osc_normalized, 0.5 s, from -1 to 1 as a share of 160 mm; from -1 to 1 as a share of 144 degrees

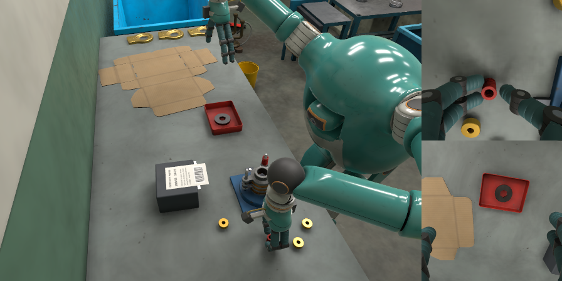R 400 -258 272, 0 0 -100, 0 100 0, 126, tips 0 -75 146, 12 74 147, -12 74 147. L 500 256 26, 1 1 -100, -21 -98 -1, 18, tips 0 18 145, 12 -17 146, -12 -17 146. Base. Camera 778 530 715, -29 -66 -70, -91 42 -1

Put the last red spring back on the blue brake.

[0.000, 0.000, 0.000, 0.000, 0.000, 0.000, -1.00, 0.000, 0.000, 0.000, 0.000, 0.000, 0.000, 0.000, 0.000, 0.000, 0.000, -0.001, -0.002, 0.000, 0.000, 0.000, 1.00, 0.000, -0.053, -0.008, 0.000, 0.045, -0.003, 0.000, 0.045, -0.005, 0.000, 0.000, 0.000]
